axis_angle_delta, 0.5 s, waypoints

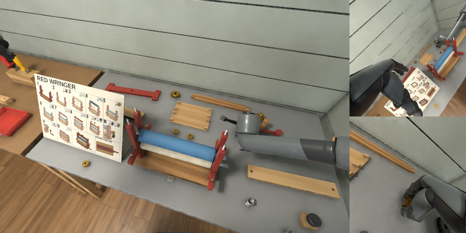R 581 -311 19, 0 0 -100, 80 -60 1, 23, tips 17 26 123, 25 65 125, 6 65 124, -14 65 121. L 370 349 524, 1 -1 -100, -82 57 -1, 96, tips 17 13 122, 29 -106 123, 6 -107 125, -18 -107 121. Base. Head 0 50. Camera 127 0 686, 64 0 -77, 0 -100 0

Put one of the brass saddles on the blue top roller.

right position: 0.0 0.0 1.8; rotation: 0.04 -0.10 0.99 0.8; gripper: 0.8; thumb: 0.2 2.1 -0.6; index: -0.1 -1.4 -0.4; middle: 0.0 -0.7 -0.2; ring: 0.0 -0.3 -0.1
left position: 0.0 0.1 0.0; rotation: -0.02 -0.03 1.00 0.4
base: 0.0 0.0 0.0
